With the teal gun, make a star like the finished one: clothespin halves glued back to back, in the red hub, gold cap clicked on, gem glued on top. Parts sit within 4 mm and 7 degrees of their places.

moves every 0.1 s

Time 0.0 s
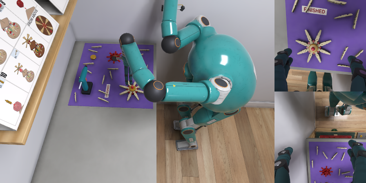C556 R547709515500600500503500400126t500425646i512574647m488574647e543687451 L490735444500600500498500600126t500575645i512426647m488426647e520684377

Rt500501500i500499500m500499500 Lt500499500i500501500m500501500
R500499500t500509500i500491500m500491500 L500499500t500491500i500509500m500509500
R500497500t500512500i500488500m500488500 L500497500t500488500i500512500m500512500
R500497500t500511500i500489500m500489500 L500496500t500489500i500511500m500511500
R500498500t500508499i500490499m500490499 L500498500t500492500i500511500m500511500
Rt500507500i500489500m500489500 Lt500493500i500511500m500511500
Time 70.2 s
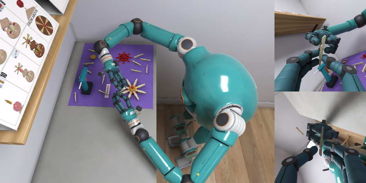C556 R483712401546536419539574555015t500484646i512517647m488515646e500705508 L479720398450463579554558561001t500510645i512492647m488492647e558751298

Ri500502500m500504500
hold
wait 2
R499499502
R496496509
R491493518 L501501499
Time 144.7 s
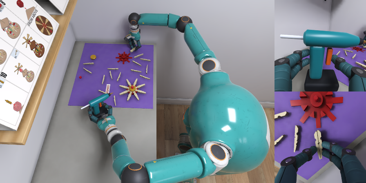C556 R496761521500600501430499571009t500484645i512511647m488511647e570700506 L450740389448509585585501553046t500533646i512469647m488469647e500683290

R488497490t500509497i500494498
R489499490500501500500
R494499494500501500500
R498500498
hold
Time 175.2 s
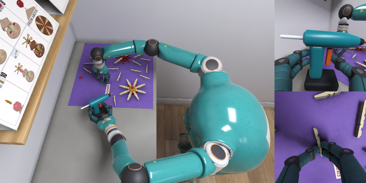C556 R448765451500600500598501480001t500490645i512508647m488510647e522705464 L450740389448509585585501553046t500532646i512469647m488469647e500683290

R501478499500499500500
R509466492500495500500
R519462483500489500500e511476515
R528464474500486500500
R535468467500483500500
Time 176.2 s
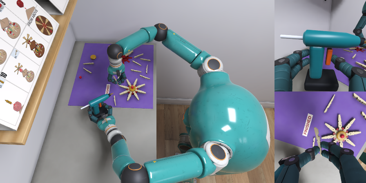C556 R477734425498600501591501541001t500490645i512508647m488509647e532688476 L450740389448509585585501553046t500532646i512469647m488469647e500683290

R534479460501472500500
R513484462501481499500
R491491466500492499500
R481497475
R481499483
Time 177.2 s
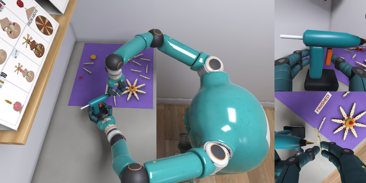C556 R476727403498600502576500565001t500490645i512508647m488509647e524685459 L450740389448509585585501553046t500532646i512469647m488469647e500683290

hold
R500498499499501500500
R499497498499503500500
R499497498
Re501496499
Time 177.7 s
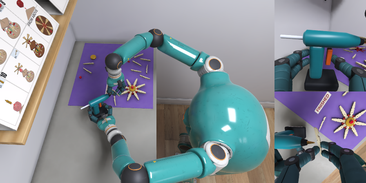C556 R476726403498600501578501563001t500490645i512508647m488509647e524684459 L450740389448509585585501553046t500532646i512469647m488469647e500683290

hold
hold
Lt500494499i500506499m500506498
Lt500490498i500509498m500509497
Lt500487497i500511497m500512497
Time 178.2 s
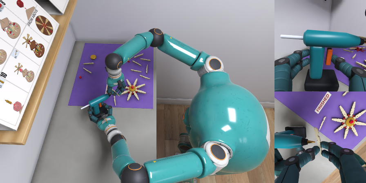C556 R476726403498600501578501563001t500490645i512508647m488509647e524684459 L450740389448509585585501553045t500532646i512470647m488469647e500683290

Lt500486497
Li500509498m500510498
hold
Lt500490498i500507499m500508499
Lt500492498i500506499m500507499
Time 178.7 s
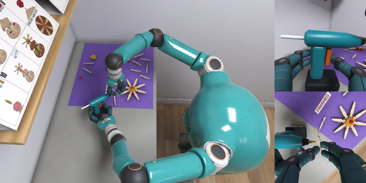C556 R476726403498600501578501563001t500490645i512508647m488509647e524684459 L450740389448509585585501553041t500530645i512472646m488471646e500683290

Lt500493499i500505500m500506499
Lt500494499i500505499m500505499
Lt500495499i500504499
Lm500505499
Li500504499m500505499
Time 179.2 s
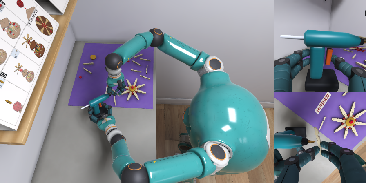C556 R476726403498600501578501563001t500490645i512508647m488509647e524684459 L450740389448509585585501553044t500532646i512471647m488470647e500683290

Lt500494499m500504499
R504500502 Lt500495499i500504499
R514500509
R522501517
R526502524500502500500
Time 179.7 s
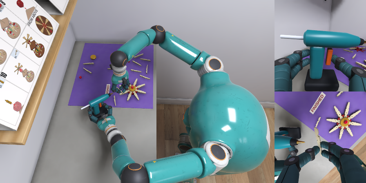C556 R481726407498600501578501563001t500490645i512508647m488509647e527684465 L450740389448509585585501553045t500533646i512470647m488470647e500683290

R525504530500510500500
R520506537499528501500
R516508544498544503500
R516511550498550503500e537500539
R517512554497550503500e541500537
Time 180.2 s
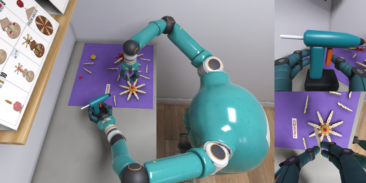C556 R492731431494600502600506501001t500490645i512508647m488509647e541684485 L450740389448509585585501553045t500533646i512470646m488470647e500683290

R516511554497550504500e544502535
R516511553497550504500e543504530
R515512551496551504500e542504525 Li500503500
R514512547495550504500e542503521
R514512545495550504500
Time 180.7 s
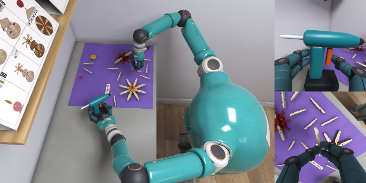C556 R500738458489599502559509420001t500490645i512508647m488509647e565686501 L450740389448509585585501553046t500533646i512469647m488469647e500683290

R514513546495548504500 Li500504499
R515516549495542504500
R516521553495537504500
R516526553495537504500
R515528548495537504500
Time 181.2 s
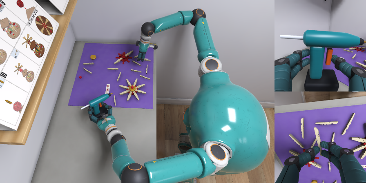C556 R507749485484599503487501401001t500490645i512508647m488509647e586689507 L450740389448509585585501553046t500533646i512470647m488469647e500683290

R511526535496531504500
R507522523497522503500
R503519513
R502515506500503500500
hold
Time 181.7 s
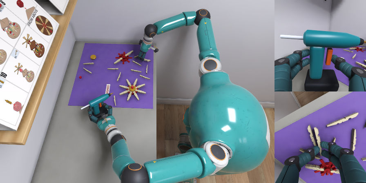C556 R510759495482598504460497408001t500490645i512508647m488509647e593690508 L450740389448509585585501553046t500533646i512470647m488469647e500683290

R500502500
hold
hold
R502504501503499498500
R503507501505498496500
R503507501505498496500
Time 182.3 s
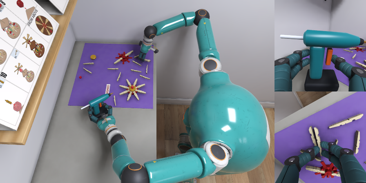C556 R511761495485599508462502408001t500490645i512508647m488509647e591690508 L450740389448509585585501553046t500533646i512470647m488469647e500683290

R502504502504499497500
R502502503502500498500
R502501503t500506498i500495498m500496499
R501501502t500502499i500498499m500499499
Rt500499500i500501500m500501500
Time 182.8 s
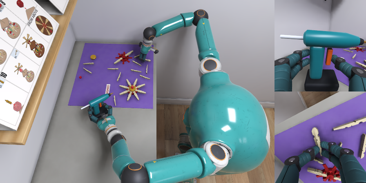C556 R511762496488599511463506407002t500490646i512508647m488509647e590691508 L450740389448509585585501553046t500533646i512470647m488469647e500683290

Rt500498500i500502500m500502500
Rt500497500i500503500m500503500
Rt500496500i500504500m500504500
Rt500492500i500509500m500508500
hold
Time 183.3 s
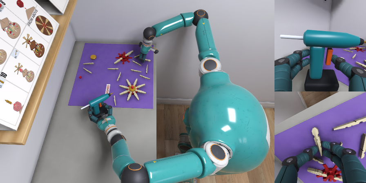C556 R511762496488599511463506407012t500485646i512513647m488514647e590691508 L450740389448509585585501553046t500533646i512470647m488469647e500683290

hold
hold
hold
hold
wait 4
R500494500497496500500
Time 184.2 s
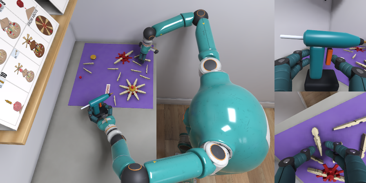C556 R511762496488599511463506407022t500480646i512519647m488519647e590691508 L450740389448509585585501553046t500533646i512470647m488469647e500683290

R500489499493491500500
R497490494491489501500
R494495490491488501500
R495500491494491500500
R497503495497496500500
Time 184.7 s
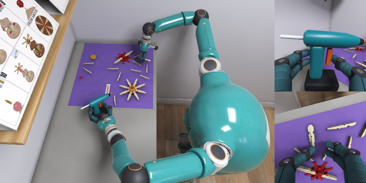C556 R509759493487599495480493402022t500480646i512519647m488519647e591690508 L450740389448509585585501553046t500533646i512470647m488469647e500683290

R499504498
R500504500
R500504500
R500503500
R500503500
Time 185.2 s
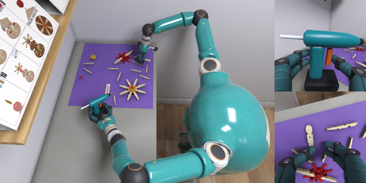C556 R509761492487599495480492402022t500480646i512519647m488519647e590691508 L450740389448509585585501553046t500533646i512470647m488469647e500683290

R500503500
hold
hold
hold
R494499506497500499500t500502499i500498499m500498499
R489499511494500497500t500505498i500495498m500495498
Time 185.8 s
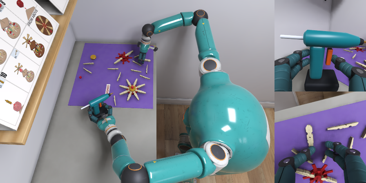C556 R508761493487599493480491402021t500480646i512519647m488519647e589691508 L450740389448509585585501553046t500533646i512470647m488469647e500683290

R487500512493500497500t500501500i500498500m500498500
R488502511493500497500t500503499i500497499m500497499e484500498
R493505507t500505499i500496499m500496499e489501499
R498507502t500502500i500498500m500498500e496502500
R503507500t500500501
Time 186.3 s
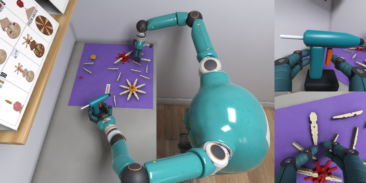C556 R503763497492598484480483404010t500486644i512514645m488514646e583692508 L450740389448509585585501553046t500533646i512470647m488469647e500683290

R503503499t500502500i500498500m500498500
R503500500t500499500i500501500m500500501
R503500500t500503499i500498499m500498499
Rt500499501i500501501m500501501
hold
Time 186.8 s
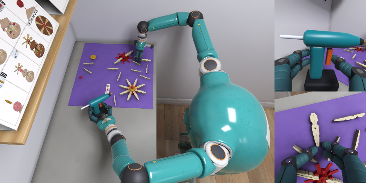C556 R505764497491598484480483404009t500487644i512513646m488513646e584692508 L450740389448509585585501553046t500533646i512470647m488469647e500683290

hold
hold
R500499500506497497500t500494501i500504500m500504500
R500498500511495494500t500492501i500505500m500505500
R503498499511495494500t500494500i500504500
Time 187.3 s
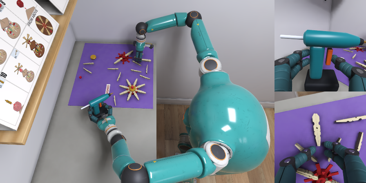C556 R505763497497600494484494402020t500480646i512518647m488518647e581692507 L450740389448509585585501553046t500533646i512470647m488469647e500683290

R508499499508496496500t500498500
R514500498504498498500
R518501498
R516503498
R512504498
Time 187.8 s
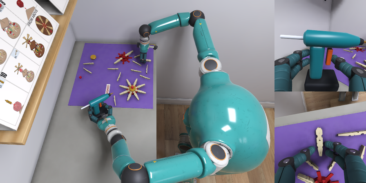C556 R513764497500600500486500401022t500480646i512519647m488519647e585691508 L450740389448509585585501553046t500533646i512470647m488469647e500683290

R506504499
R502503500 Lt500494499m500504500
hold
Rt500505500i500496500m500495500
Rt500506500i500495500m500494500
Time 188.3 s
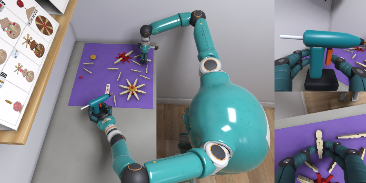C556 R513764497499600500486499401020t500480646i512518647m488518647e587691508 L450740389448509585585501553046t500533646i512469647m488469647e500683290

R501504500
Rt500507500i500495500m500494500
Rt500507499i500495500m500494500
Rt500507499i500495500m500494500
Rt500506499i500494500m500494500
